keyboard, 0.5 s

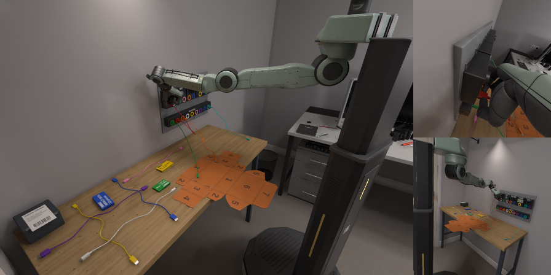R -224 389 1195, -24 95 21, 66 0 75, 4, tips 18 42 128, 24 75 132, 8 55 75, -14 52 67. Base. Camera 689, 0 45 89, 100 0 0

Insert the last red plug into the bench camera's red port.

> d6 r2 s3 z5 thumb -3 -13 4 index -2 13 4
